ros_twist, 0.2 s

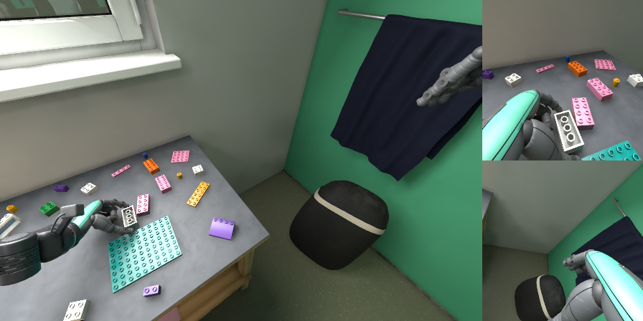R 396 -339 377, 0 0 -100, 100 0 0, 96, tips 15 -12 123, 21 106 124, 4 106 125, -13 107 122, -28 104 102. L 469 293 22, 26 -52 -81, -89 -46 1, 52, tips 15 -1 124, 15 -92 126, 6 -44 74, -10 -40 66, -21 -39 60. Base. Head -4 32. Camera 185 -6 515, 71 -6 -70, -7 -100 2

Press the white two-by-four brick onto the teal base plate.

right_twist: {linear: {x: 0.000, y: 0.000, z: 0.000}, angular: {x: 0.00, y: 0.00, z: 0.00}}
right_gripper: {position: 0.096}
right_thumb: {thumb_x: 0.000, thumb_y: 0.000, thumb_z: 0.000}
right_index: {index_x: 0.000, index_y: 0.000, index_z: 0.000}
right_middle: {middle_x: 0.000, middle_y: 0.000, middle_z: 0.000}
right_ring: {ring_x: 0.000, ring_y: 0.000, ring_z: 0.000}
right_little: {little_x: 0.000, little_y: 0.000, little_z: 0.000}
left_twist: {linear: {x: -0.003, y: 0.000, z: -0.006}, angular: {x: 0.00, y: 0.00, z: 0.00}}
left_gripper: {position: 0.051}
left_thumb: {thumb_x: 0.000, thumb_y: 0.000, thumb_z: 0.000}
left_index: {index_x: 0.000, index_y: 0.000, index_z: 0.000}
left_middle: {middle_x: 0.000, middle_y: 0.000, middle_z: 0.000}
left_ring: {ring_x: 0.000, ring_y: 0.000, ring_z: 0.000}
left_little: {little_x: 0.000, little_y: 0.000, little_z: 0.000}
cmd_vel: {linear: {x: 0.000, y: 0.000}, angular: {z: 0.00}}
head: {pan: 0.00, tilt: 0.00}
